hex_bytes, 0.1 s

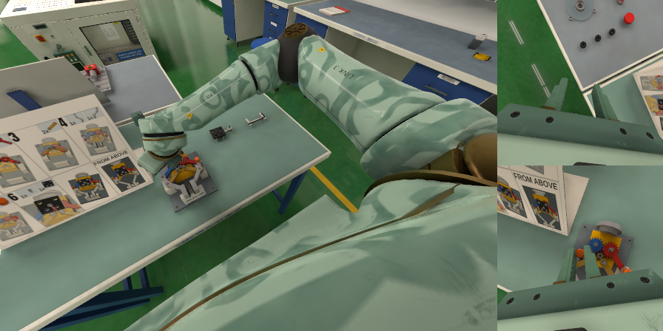R -260 409 282, -47 85 24, 46 0 89, 15. L -622 297 -196, -45 89 6, 11 -1 99, 44. Base. Camera 528, 0 83 55, 100 0 0

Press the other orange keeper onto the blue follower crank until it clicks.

7D77B685A8167E97EBFFF80080080080080080099A800800800
